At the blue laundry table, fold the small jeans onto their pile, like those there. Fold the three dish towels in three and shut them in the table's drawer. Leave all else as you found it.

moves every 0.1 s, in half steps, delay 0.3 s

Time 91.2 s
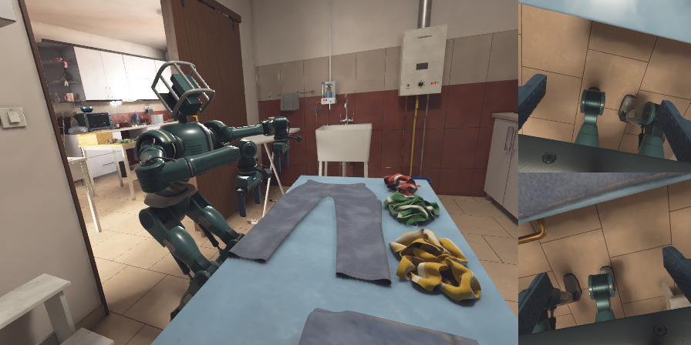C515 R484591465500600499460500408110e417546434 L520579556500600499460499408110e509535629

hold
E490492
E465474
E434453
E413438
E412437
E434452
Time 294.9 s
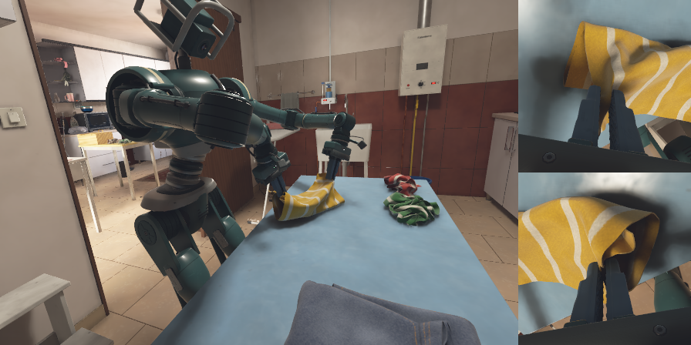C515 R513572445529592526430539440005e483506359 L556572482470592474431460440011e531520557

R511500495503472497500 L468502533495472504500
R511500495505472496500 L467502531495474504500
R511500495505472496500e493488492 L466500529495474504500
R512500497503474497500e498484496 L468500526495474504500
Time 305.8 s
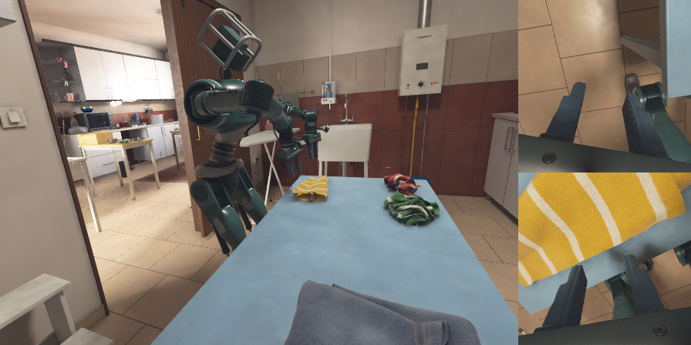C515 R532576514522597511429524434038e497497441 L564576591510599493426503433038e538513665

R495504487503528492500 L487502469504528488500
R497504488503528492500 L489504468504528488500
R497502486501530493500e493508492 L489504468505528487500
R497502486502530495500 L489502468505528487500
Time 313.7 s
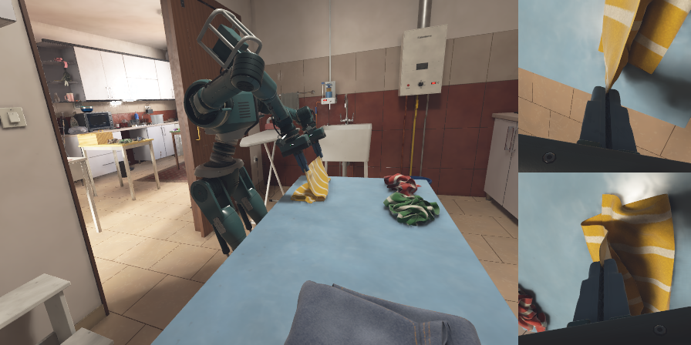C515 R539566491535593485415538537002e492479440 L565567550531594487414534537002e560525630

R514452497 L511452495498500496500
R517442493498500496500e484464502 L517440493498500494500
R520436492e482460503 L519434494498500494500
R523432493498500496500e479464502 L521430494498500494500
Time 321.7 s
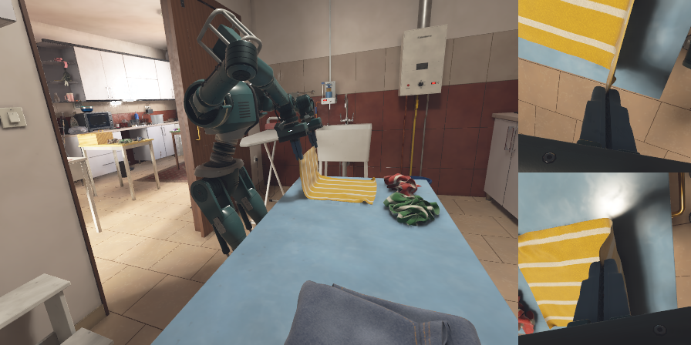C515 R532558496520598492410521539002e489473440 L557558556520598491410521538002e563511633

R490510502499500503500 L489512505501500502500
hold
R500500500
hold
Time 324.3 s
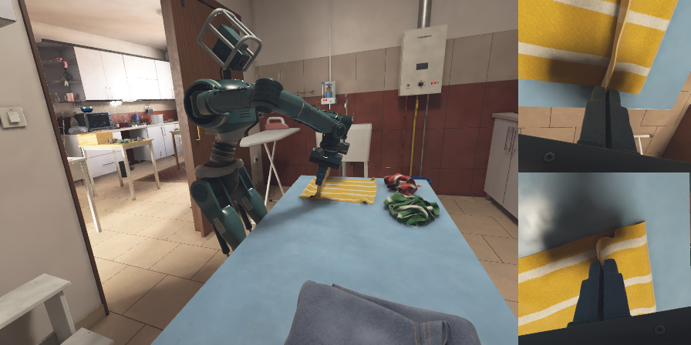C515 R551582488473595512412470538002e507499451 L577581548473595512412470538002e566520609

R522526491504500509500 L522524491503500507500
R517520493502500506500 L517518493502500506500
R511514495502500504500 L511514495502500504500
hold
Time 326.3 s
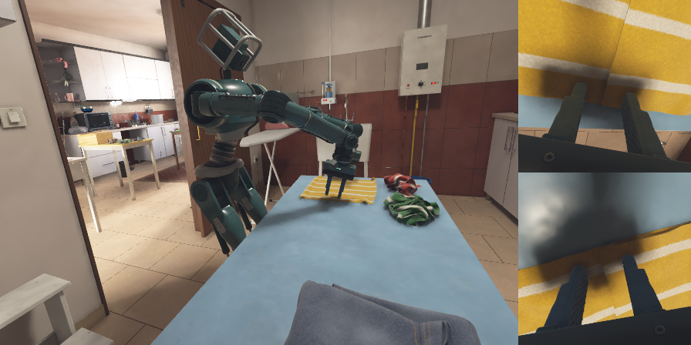C515 R563591483484598506409483538036e509503455 L589590542484598507409482538036e565521603

R524498490492500481500 L526500489492502481500
R528498489492500481500 L530496488492500481500
R528496489494500485500 L528496489494500485500
R526494489496500491500 L524494490495500489500
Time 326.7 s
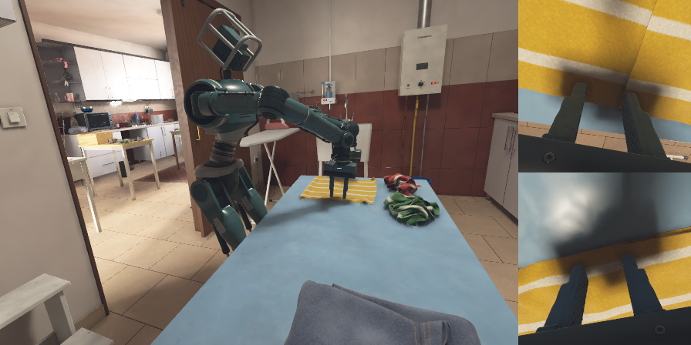C515 R568591481498600500408498539036e509500454 L594591540498600501408497539036e566521606

R524490490498500494500 L524490490
R522488491 L522486491
R521482494 L520480492
R519478494 L518476491
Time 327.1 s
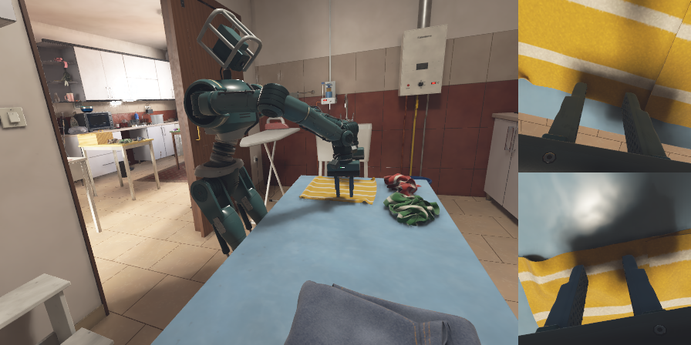C515 R574589478506600497408507539036e509499454 L599589538506600498408506539036e566520606

R519476492 L519476492
R514478492 L515478494
R511482495 L511482495
R507486497 L507486497
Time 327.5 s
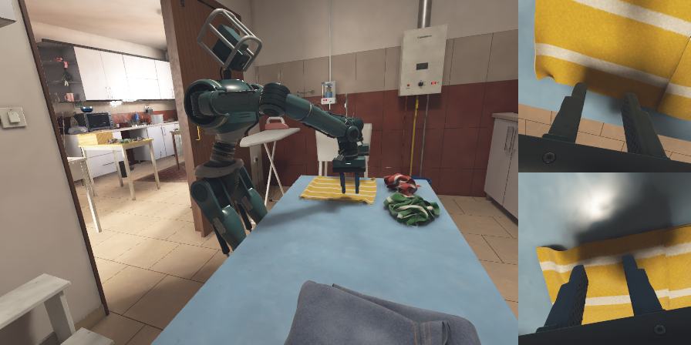C515 R578585476506600496408507539036e510498456 L604584536506600498408506539036e566518602

hold
R502498499
hold
hold
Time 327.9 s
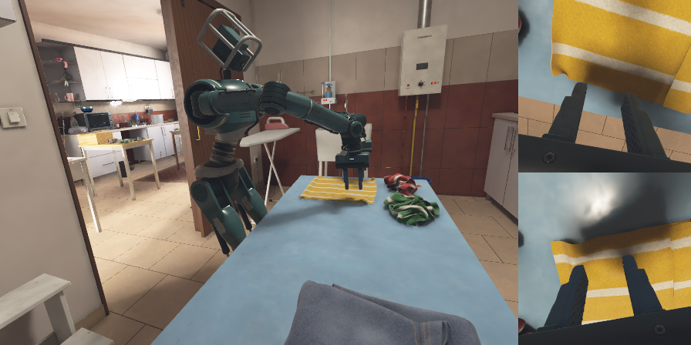C515 R580582476506600497408507539036e511497456 L605581535506600498408506539036e567517601

B501500500
B510500500
B524500501
B535500501
L506504498 B535500501
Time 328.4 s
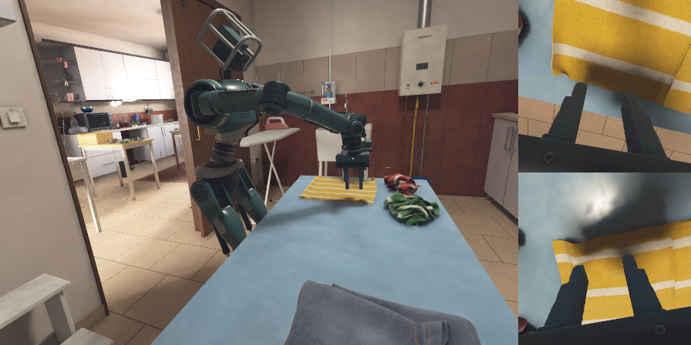C515 R581581475506600496408507539036e512497456 L606581535506600498408507539036e568517601

B524500500
hold
hold
L498496501 B495500500
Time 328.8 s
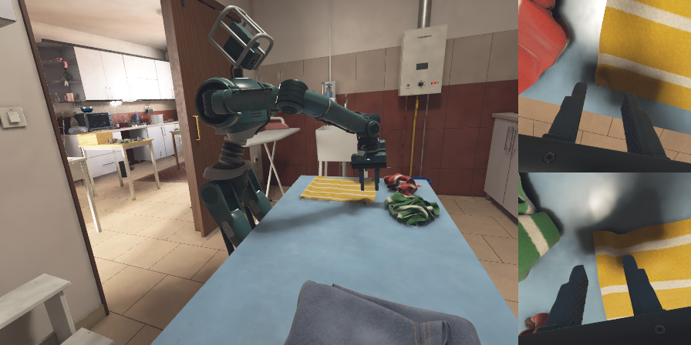C515 R594582470506600497408507539036e525497451 L620582530506600498408506538036e580517595

B489500501
B491500500
hold
hold
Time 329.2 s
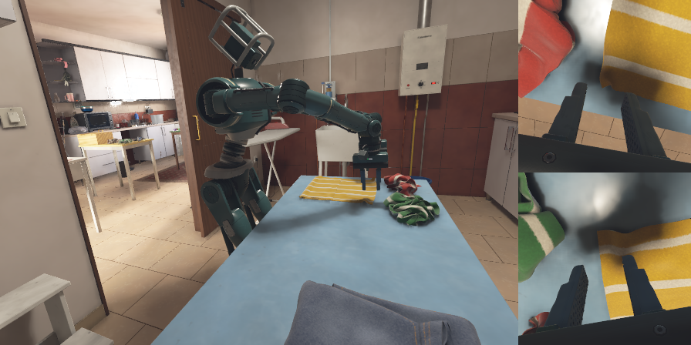C515 R592582471506600497408507538036e523497451 L618582530506600498408506538036e578517596

hold
hold
hold
hold
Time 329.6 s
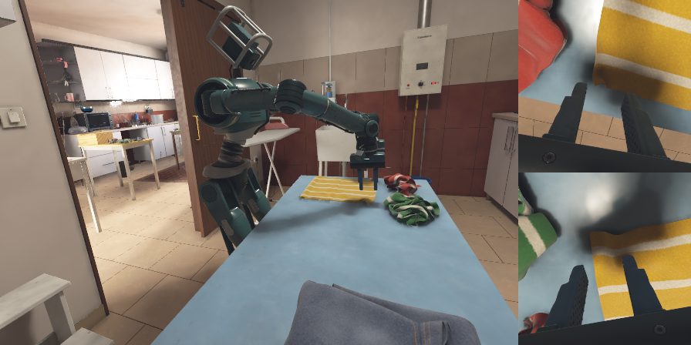C515 R591582471506600497408507539036e522497452 L617582531506600498408506538036e578517596

hold
hold
hold
hold
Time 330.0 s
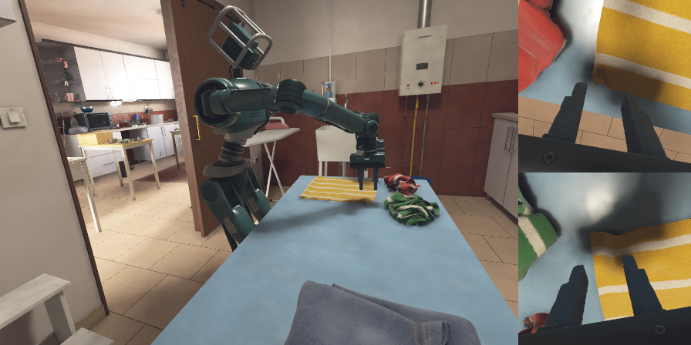C515 R591582471506600497408507539036e522497452 L616581531506600498408506538036e578517596

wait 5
B498500500
B495500500
B494500500
B496500500
R502502499500500500495 L501502497500500500495 B502500500
R506504500501500502500 L506504493501500502500
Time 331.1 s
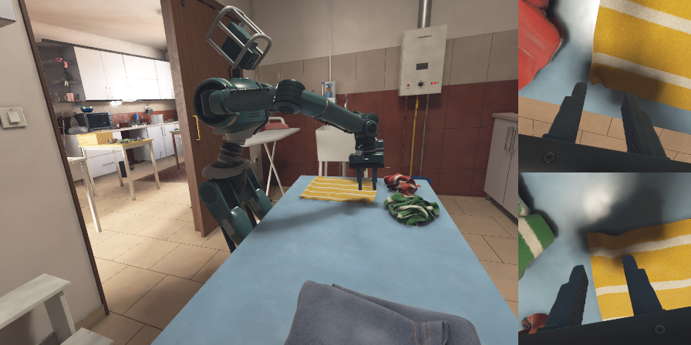C515 R589582472506600496408507539036e520497452 L615581531506600498408506538036e576517597

R512508497502500506500 L510508487502500506500
R513512499503500507500 L510510483503500507500
R513516499506500509500 L512514482503500507500
R511524500506500510500 L511522485504502509500
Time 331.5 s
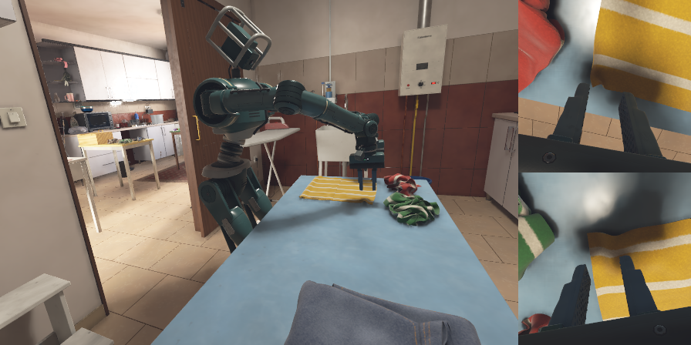C515 R591583471504600497408505539031e522499454 L617583530504600499408504539031e576517594

R506528498504502509500 L505528491503502507500
R502526499 L502528495502500504500
R500524500500500500500 L502524499
R500522500 L500520500
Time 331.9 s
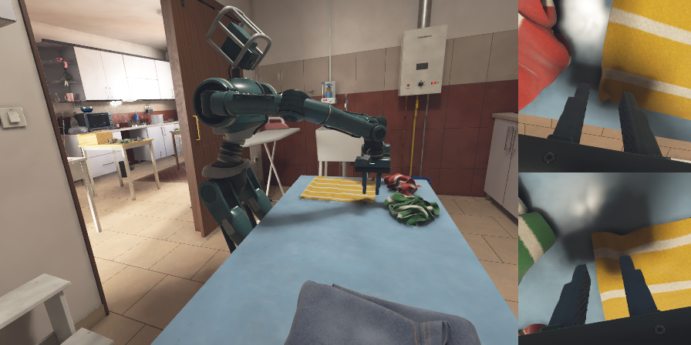C515 R593587471497600501408497539031e525506460 L618587527497600501408497539031e574518583

R502514499 L500514500
R500506500
L500502500
R500500500
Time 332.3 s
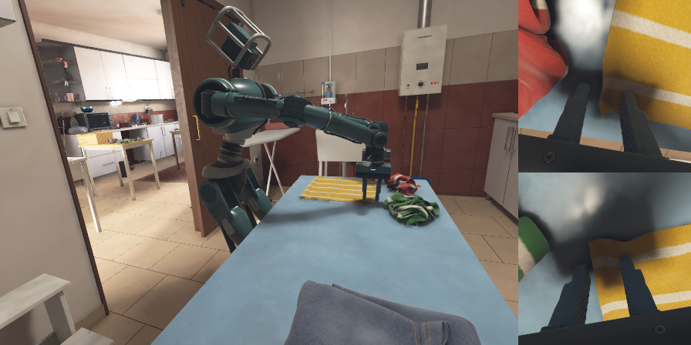C515 R593592471497600501408497539031e526509462 L618592526497600501408496539031e573520581

L500500500
hold
R500504500 L500502500
R500506500 L500504500
R500506500 L500506500
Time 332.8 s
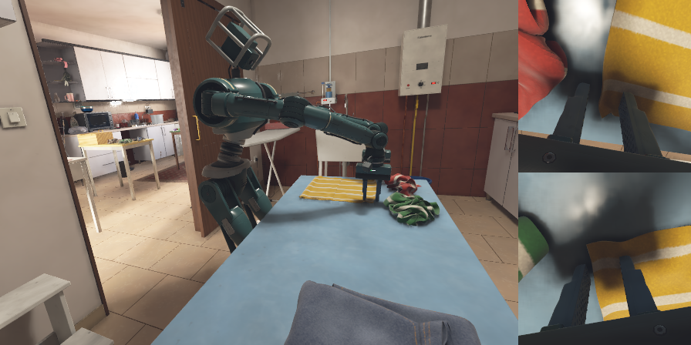C515 R593592471497600501408497539031e526509462 L618592526497600501408497539031e573520581

R500504500 L500506500
R500506500 L500506500
R500506500 L500506500
R500506500 L500506500
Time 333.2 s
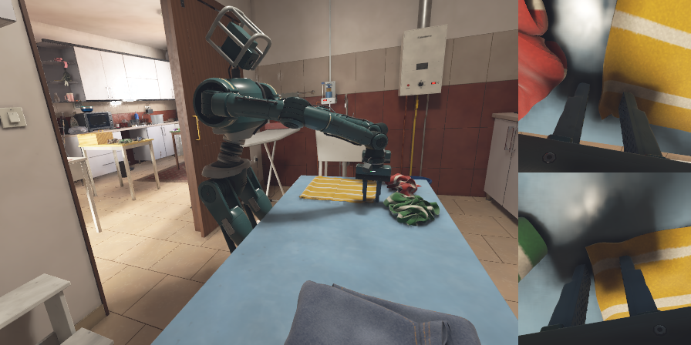C515 R593593471497600501408497539031e526510462 L618593526497600501408497539031e573521581

L500506500
L500506500
L502506499
L502504499
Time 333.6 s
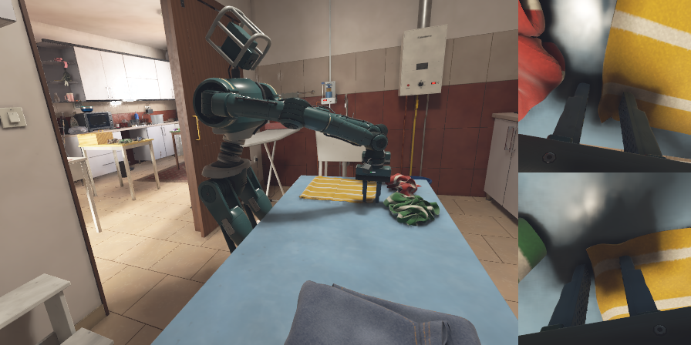C515 R593593471497600501408497539031e526510463 L618594526497600501408497539031e572521580

hold
hold
R498508501500500500469 L498502501500500500469
R493506503 L494502502
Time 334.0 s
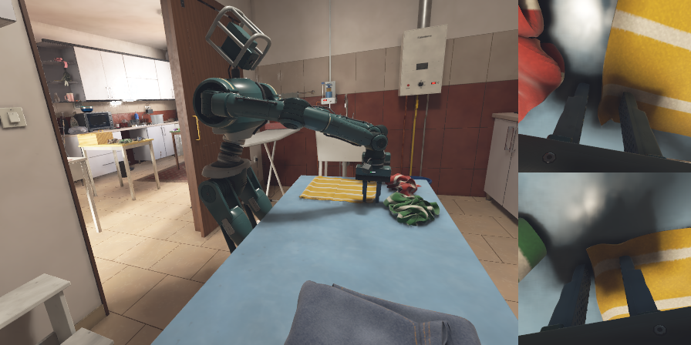C515 R593593471497600501408497539031e526510463 L618595526497600501408497539031e572522580

R489506505 L491504504
R491506504 L491504504
R491506504 L491504504
R491506504 L493508505
L496508506
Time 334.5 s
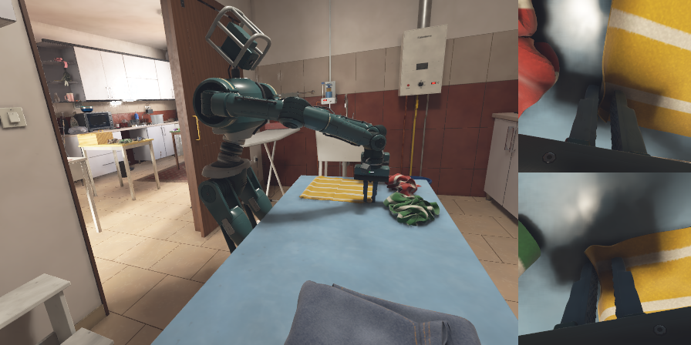C515 R592593472497600501408497539009e525509461 L617594527497600501408497539006e573522582

R496508502501500502500
hold
hold
L499506503
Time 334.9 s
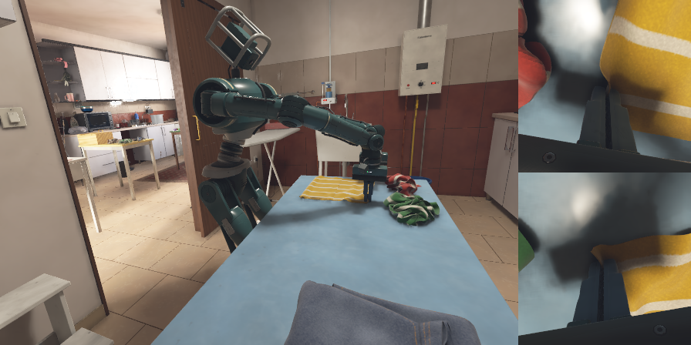C515 R591593472498600501408497539002e525509460 L616594527497600501408497539002e573522584

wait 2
R494500502 L497498503
R493492503500500500500 L495490504500500500500
R491478504 L491478506
R487468505499500498500 L486468508499500498500
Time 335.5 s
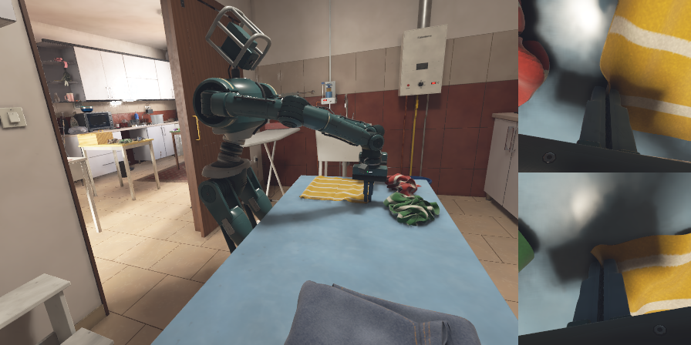C515 R591593472497600501408497539002e524508459 L615594527497600501408497539002e573522585

R483462505499500498500 L480460508
R480460508499500498500 L477456512499500498500
R478460509498500496500 L475458512498500496500
R474462511498500496500 L472462511498500496500
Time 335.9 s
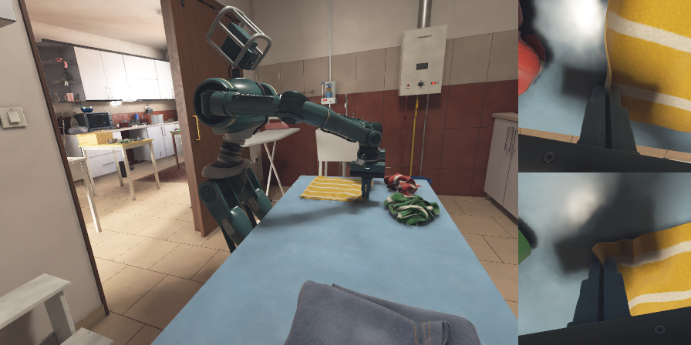C515 R588588473498600501408498539002e522502454 L613589529499600501408498539002e575520591

R471464514498500494500 L469464513498500494500
R469464515497500493500 L465464514497500493500
R465464514496500491500 L464466517497500493500
R459464517496500491500 L462466518497502493500
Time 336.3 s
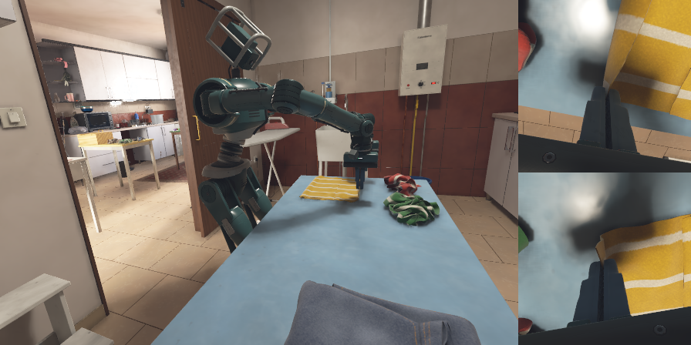C515 R583579475501600500408501539002e518494448 L607579531502600500408502539002e577518601

R458470519496500491500 L457470517496500491500
R456474520496500491500 L457474517496500491500e498486542
R456478520497500493500 L458482519495500493500
R457484517496500491500e484472492 L458488519497500493500
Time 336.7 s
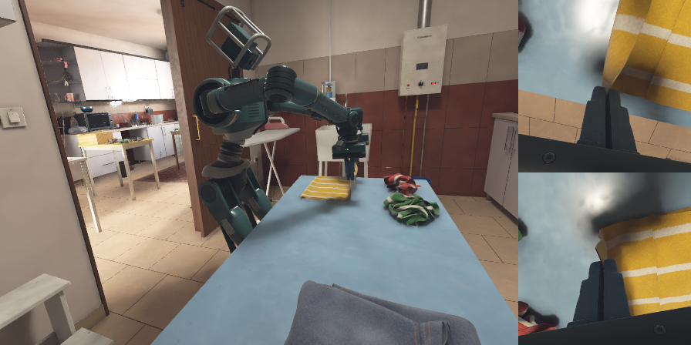C515 R575572479509600497408509539002e512486443 L599572535509600497409509539002e576516610

R457496517496500491500e487476495 L458496519496500491500
R457504517495500489500 L460504518495500489500
R457512517495500487500 L459514517495500487500
R458518519495500487500 L458520519495500487500
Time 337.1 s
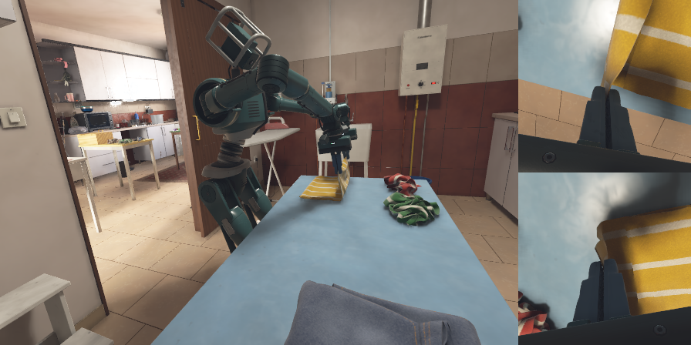C515 R565568484516599493409517539002e508480440 L590568539516599494409517539002e575514618

R458522519493500488500 L456524520495500487500
R460526518493500488500 L460526518495502487500
R459528517495500487500 L460530518495502487500
R461528516495500487500 L461528516495500487500
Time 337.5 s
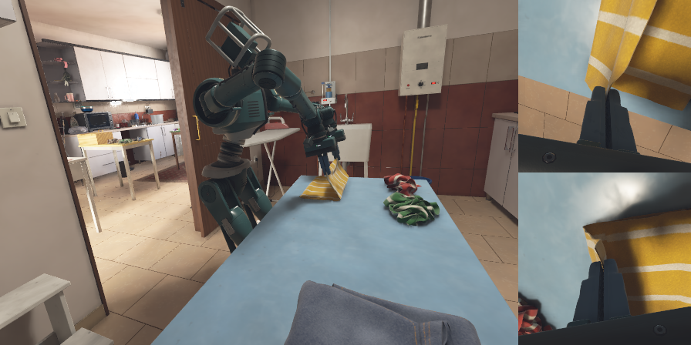C515 R556571488525596489411527538002e508479440 L581571544525596489411527538002e573517624

R464530517495500489500 L463530515495500489500
R466532516496500491500 L466532516496500491500
R467534514497500493500e506558498 L467536515497500493500
R469536513497500493500 L469536515497500493500
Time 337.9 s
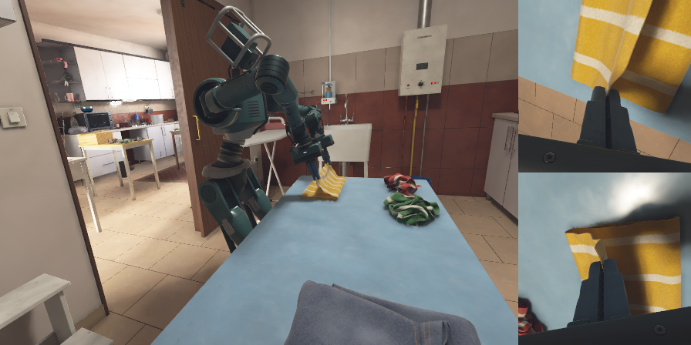C515 R548577492534593485415537536002e510485441 L572576548534593485415537537002e570522628

R472534511497500493500 L472534511497500493500
R477530512497500493500 L476532510497500493500
R483526507498500494500 L481526508
R489518505 L489518505498500496500
